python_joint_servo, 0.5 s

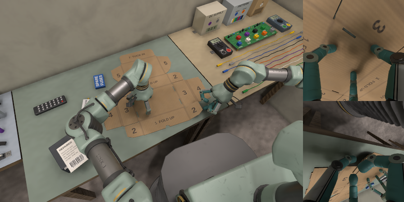R joints 75 61 -85 124 -108 73 130, 394 -175 25, 1 47 -88, 1 88 47, 9, tips 0 0 147, 16 9 109, -16 9 108. L joints 75 24 -77 92 -144 120 89, 520 95 17, 0 -1 -100, 43 91 -1, 89, tips 0 52 147, 45 -26 146, -46 -27 147. Torso joints 259. Base. Camera 94 215 763, 49 -19 -85, -35 -94 1
right.servo_j([1.302, 1.059, -1.479, 2.163, -1.880, 1.280, 2.264])
right.gripper.move(0.009)
right.move_thumb(0.000, 0.000, 0.147)
right.move_index(0.016, 0.009, 0.109)
right.move_middle(-0.016, 0.009, 0.108)
left.servo_j([1.317, 0.416, -1.336, 1.601, -2.510, 2.094, 1.562])
left.gripper.move(0.089)
left.move_thumb(0.000, 0.052, 0.147)
left.move_index(0.045, -0.026, 0.146)
left.move_middle(-0.046, -0.027, 0.147)
torso.move(0.259)
base.move(0.000, 0.000, 0.000)

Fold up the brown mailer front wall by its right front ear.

right.servo_j([1.280, 0.980, -1.496, 2.204, -1.973, 1.259, 2.407])
right.move_thumb(0.000, -0.001, 0.147)
right.move_index(0.016, 0.010, 0.109)
left.servo_j([1.302, 0.412, -1.344, 1.603, -2.525, 2.083, 1.576])
left.gripper.move(0.092)
left.move_thumb(0.000, 0.053, 0.147)
left.move_index(0.046, -0.034, 0.147)
left.move_middle(-0.046, -0.026, 0.148)
torso.move(0.258)
